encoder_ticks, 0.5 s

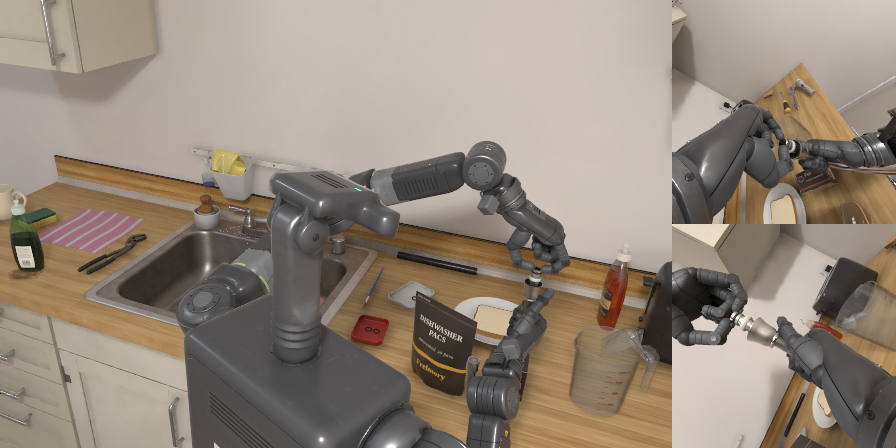R joints 16 6 -23 120 -14 -28 121, 518 -43 235, 55 78 30, 81 -58 5, 0, tips 63 97 78, 23 43 57, 5 42 52, -12 41 46, -28 38 49. L joints 108 11 -74 74 97 -72 3, 496 -93 316, 7 -4 -100, -44 90 -7, 1, tips 17 -36 103, 18 -60 105, 7 -44 67, -10 -42 59, -22 -41 54. Torso joints 314. Base. Camera -418 -475 865, 64 62 -45, 70 -71 2
2235,2114,1791,3419,1883,1725,3419,0,63,97,78,23,43,57,5,42,52,-12,41,46,-28,38,49,3282,2171,1208,2889,3153,1229,2081,1,17,-36,103,18,-60,105,7,-44,67,-10,-42,59,-22,-41,54,314,0,0,2048

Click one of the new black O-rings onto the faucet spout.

2264,2138,1777,3437,1907,1670,3404,0,65,95,79,23,45,56,5,45,52,-12,43,46,-28,40,48,3292,2157,1214,2862,3160,1206,2070,0,18,-37,104,19,-54,105,7,-44,67,-10,-42,59,-21,-41,54,314,0,0,2048
